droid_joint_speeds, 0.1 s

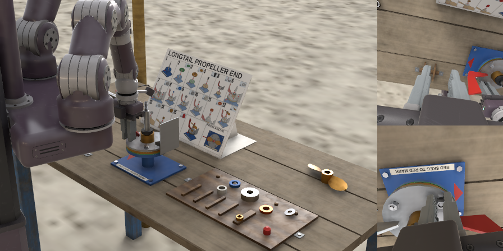R joints -54 50 35 65 1 29 -148, 324 178 108, 0 1 -100, -36 93 1, 14. L joints 33 30 6 103 0 40 -18, 401 414 307, 0 0 -100, 26 -96 0, 30. Torso joints 857. Base. Camera -368 -1420 945, 45 79 -42, 87 -50 0

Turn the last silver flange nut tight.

[-0.03, 0.08, -0.08, -0.07, -0.03, 0.11, 2.22, 1.00, 0.00, 0.00, 0.00, 0.00, 0.00, 0.00, 0.00, 0.68, 0.000, 0.000, 0.000, 0.00]
